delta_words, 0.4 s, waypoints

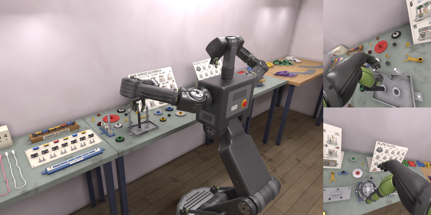R 405 446 1759, -18 98 -2, -14 0 99, 96, tips 15 -12 123, 21 106 124, 4 106 125, -13 107 122, -28 104 102. L -154 641 1355, -3 100 3, 93 4 -37, 26, tips 15 -26 124, 24 -67 125, 6 -67 125, -10 -40 64, -21 -39 58. Base. Camera 769, 0 42 91, 100 1 0

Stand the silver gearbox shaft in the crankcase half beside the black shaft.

R right 0 L up 15 open 1i500499500m500500500r500500501l501500501 B500500500
